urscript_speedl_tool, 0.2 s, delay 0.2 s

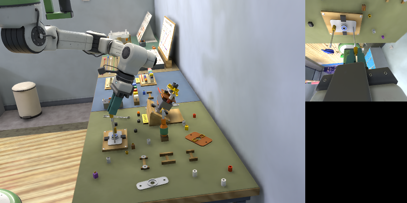R -180 450 963, -43 89 -17, 36 0 -93, 12. Base. Camera 608, -2 40 92, 100 6 0

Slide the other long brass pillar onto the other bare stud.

speedl(in_tool([0.060, -0.001, 0.115, 0.00, 0.00, 0.00]), a=5)
rq_move(254)
set_base([0.000, 0.000, 0.00])
